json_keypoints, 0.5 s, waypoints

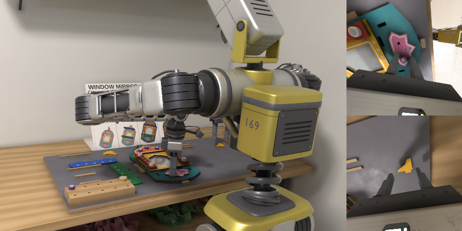R 504 -298 62, 0 0 -100, 0 -100 0, 58. L 294 73 45, 0 0 -100, -86 50 0, 28. Base. Camera -610 630 509, 83 -50 -25, -50 -86 7
{"right": {"points": [504.3, -297.8, 181.8, 504.1, -258.6, 61.9, 504.4, -336.4, 61.7]}, "left": {"points": [293.7, 73.1, 165.1, 272.8, 85.5, 45.1, 314.5, 61.1, 45.1]}, "base": [0.0, 0.0, 0.000]}

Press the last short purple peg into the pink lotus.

{"right": {"points": [504.3, -297.6, 181.6, 504.1, -258.4, 61.7, 504.4, -336.2, 61.5]}, "left": {"points": [294.6, 114.5, 209.8, 274.2, 127.3, 89.8, 315.3, 101.8, 89.9]}, "base": [0.1, 0.0, 0.000]}
